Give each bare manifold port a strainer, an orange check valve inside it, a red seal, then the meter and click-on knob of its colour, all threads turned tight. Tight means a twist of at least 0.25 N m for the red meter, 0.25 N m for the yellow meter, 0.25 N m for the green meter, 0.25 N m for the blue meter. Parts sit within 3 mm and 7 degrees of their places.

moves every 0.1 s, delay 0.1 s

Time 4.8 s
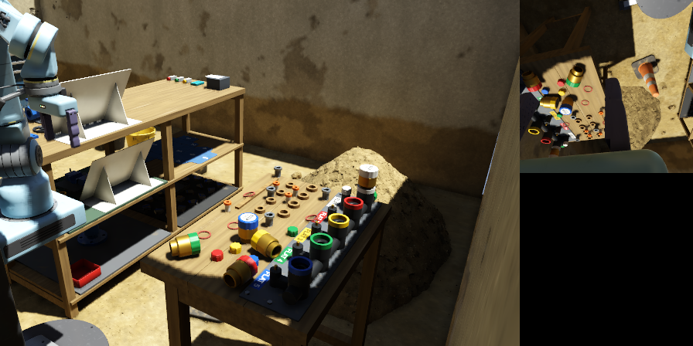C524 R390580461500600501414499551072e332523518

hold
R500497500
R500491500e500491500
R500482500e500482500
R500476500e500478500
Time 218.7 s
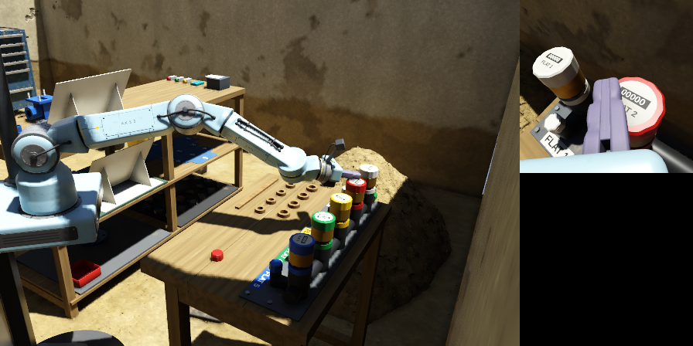C524 R574628529596521517517500401000e451586534

R506506498
R511507493
R511507487
R507506484
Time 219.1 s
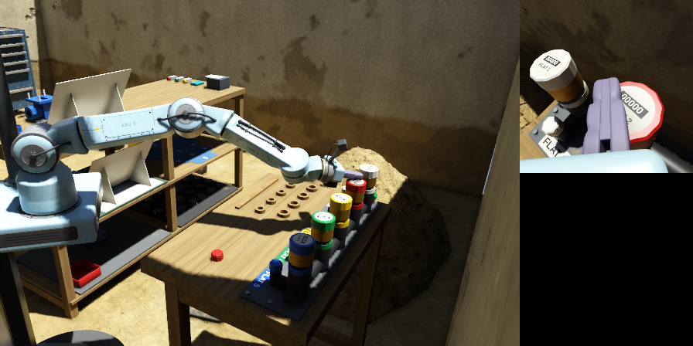C524 R576628527596521517518499402000e452588532

R503500488
R500495493500501502530
R498493494499501504500
R497495492499502507500
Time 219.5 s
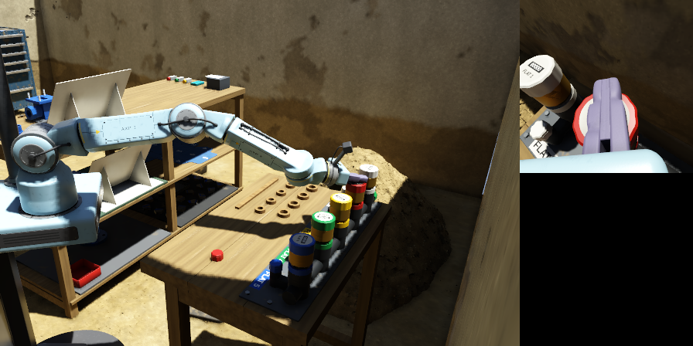C524 R578627523596523517517500402000e452589528

R496500489499502509500
R496501489498502510538
R496500490498502509500
R497500492498502509500
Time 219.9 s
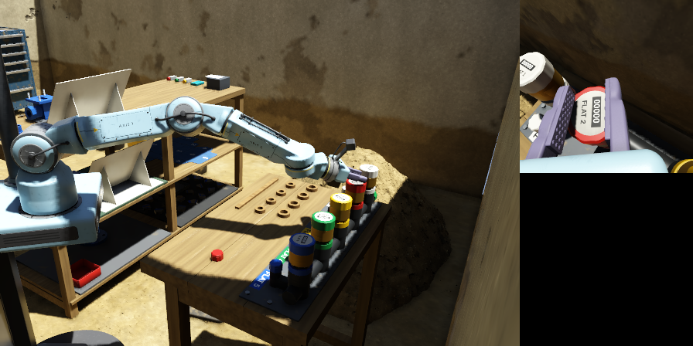C524 R576626519593535514515500401037e452584524

R497500493498503509500
R497500493499503509516
R497501497499502510500
R498502498498502510500
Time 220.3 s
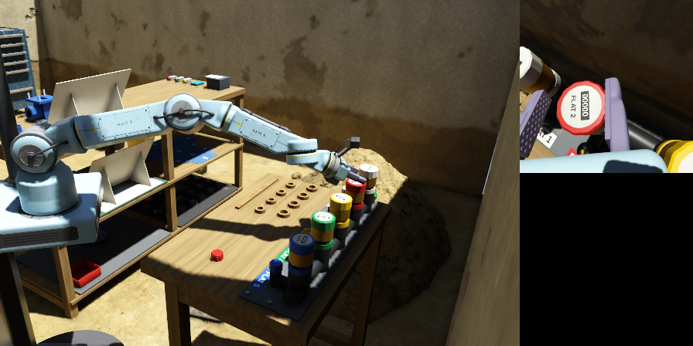C524 R575626516588547510511500401062e451582524

R499501500498502509500
R499503501499502509500
R499513500
R499523500500501502497
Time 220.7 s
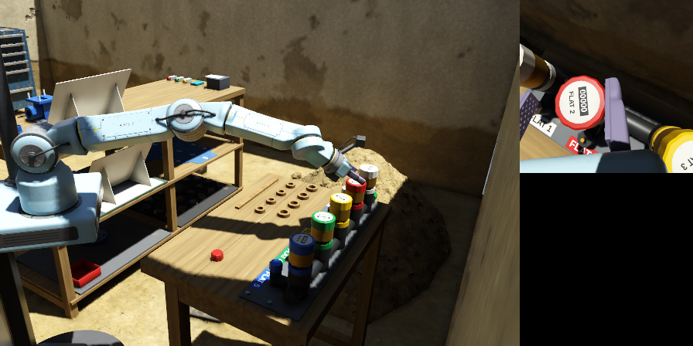C524 R574627515581559507508500400072e453587524

R500520502
R500511504500500500496
R500504503
hold
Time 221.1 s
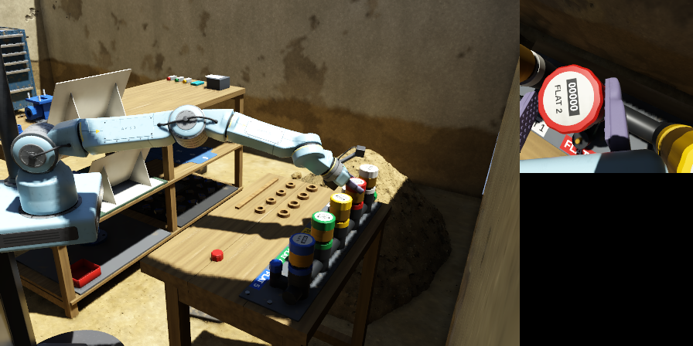C524 R574634516580560506508500400065e453591525

hold
hold
R500500501500500500484
hold
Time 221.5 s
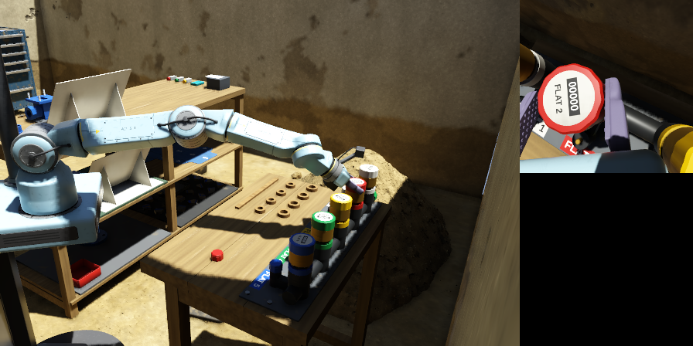C524 R574634516580560506507500400063e453591525

hold
hold
hold
hold
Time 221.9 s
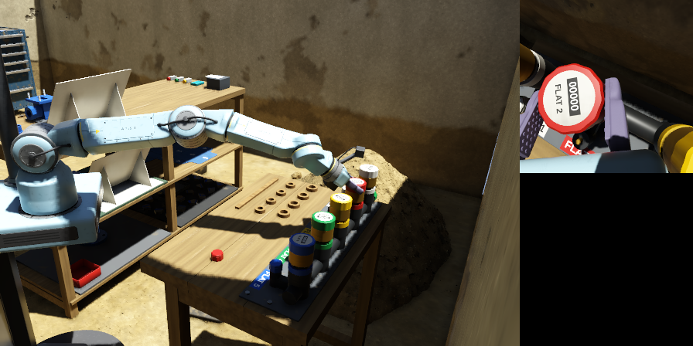C524 R574634516580560506507500400057e453591525

R499501501500505500500
R497501501500512500500
R496501501500517500500
R495501501500519500500
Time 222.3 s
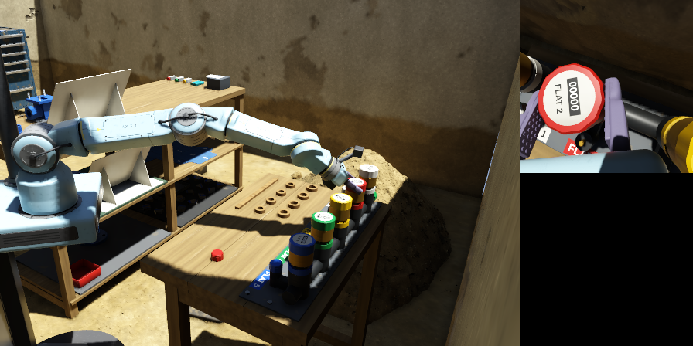C524 R573634516580560497496500400057e453591529

R496501502500516500500
R497501502500510500500
hold
hold
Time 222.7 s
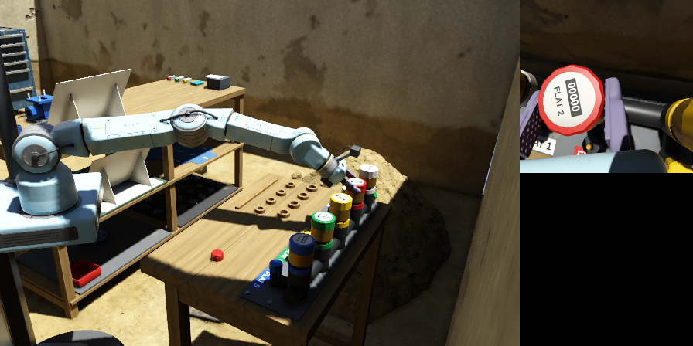C524 R572634515578560483479500402057e452594536

R497501503500509500500
R495502503500516500500
R495502504500512500500
R497502503500505500490
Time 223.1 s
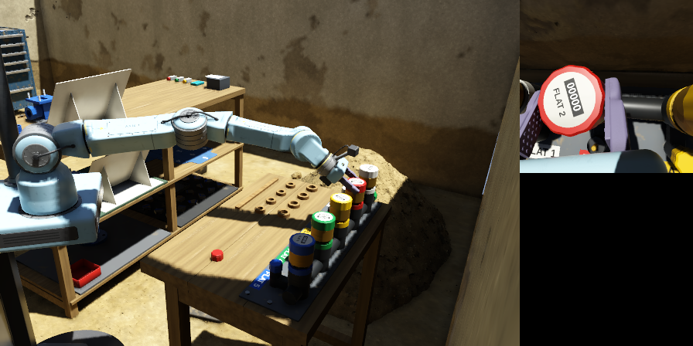C524 R571634515576560474467500406056e452597538

hold
R498501503500503500500
hold
hold
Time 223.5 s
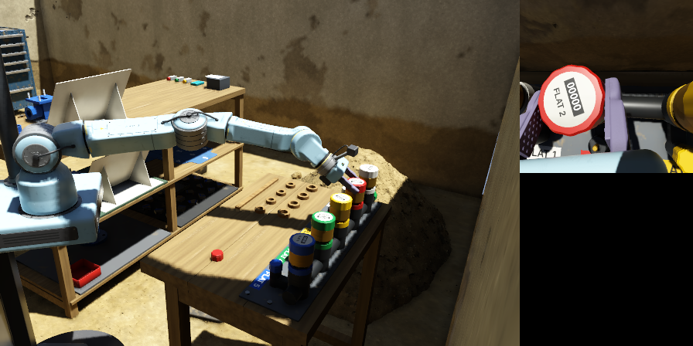C524 R571634515575560473466500406056e452598539

R498501503500502500515
hold
R498501503500502500500
hold
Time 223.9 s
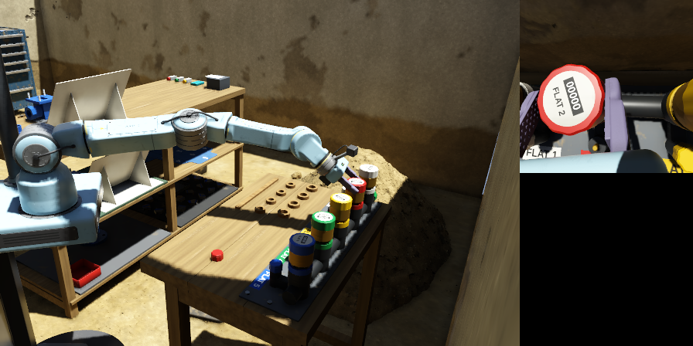C524 R571634515575560472465500406068e451598539

R499498503
R500485500
R498470496500500501500
R485464490499499506500
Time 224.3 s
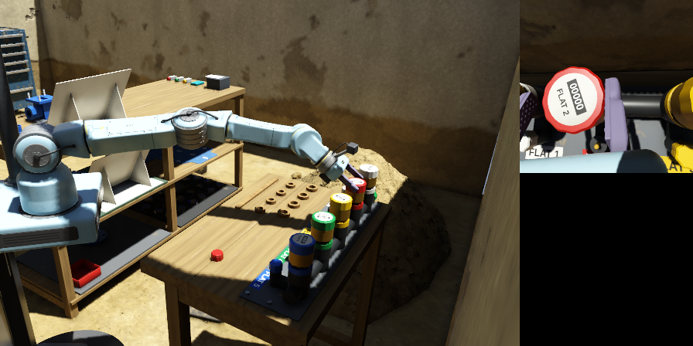C524 R571630515575560471464500407071e451597539

R472471484498498511500
R463482481498498513500
R458494478498497513500
R454503477498496512469e481462515
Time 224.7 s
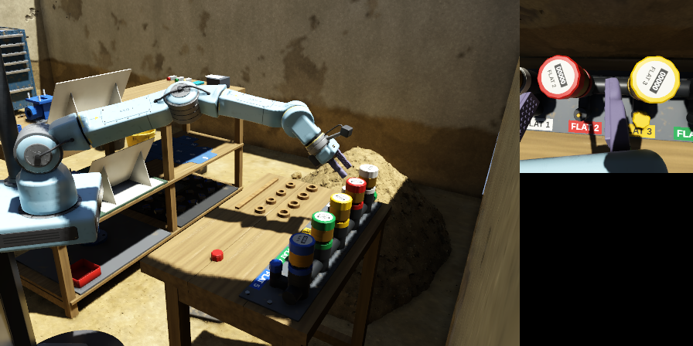C524 R558620509566570472468493406071e447580545

R451508475498495512500
R450511474499494511500
R451513474500492509500
R451516475500491508500
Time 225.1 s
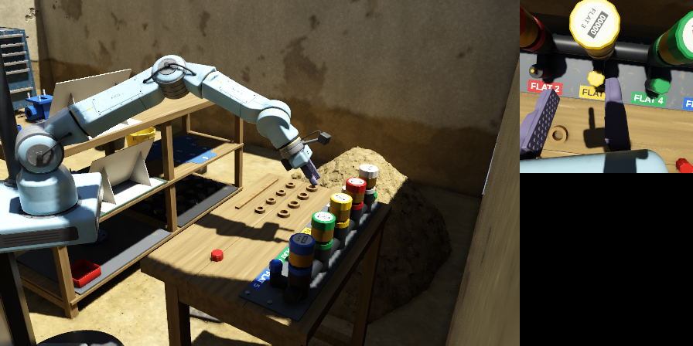C524 R536623500556580477478487403042e439563549

R451518475500491506500
R453518476501490505500
R453519476502490504500
R455520477502490502500e491475466
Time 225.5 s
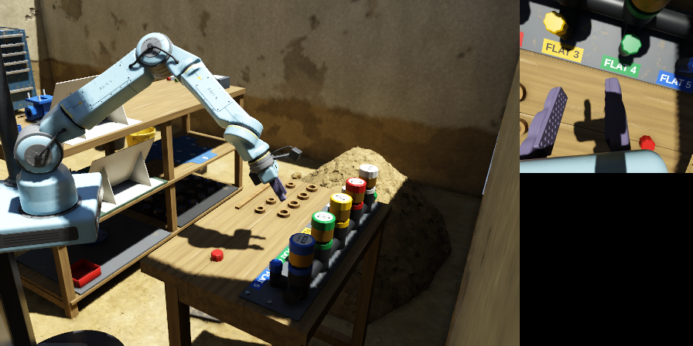C524 R515630491552584486494488401040e432547541

R457521479502489501500e495484472
R460521480503489501500e498491475
R460524480503489500500e502497474
R458527479503488499500e506502473
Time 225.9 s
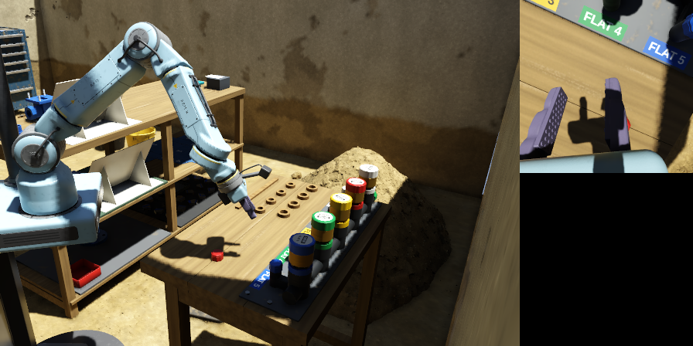C524 R496639483553585498510492401040e428539528

R460531480504488499500
R464535482505488498500
R475536487505488497500
R485533494504489497500
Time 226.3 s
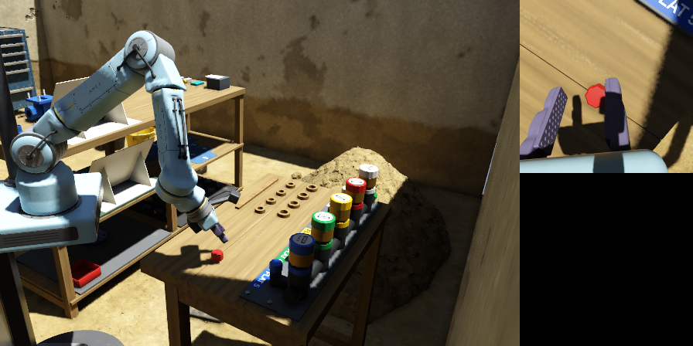C524 R479653476555583513527498404040e432542515

R494519498503494498500
R498505499
R499500500500500500500
hold
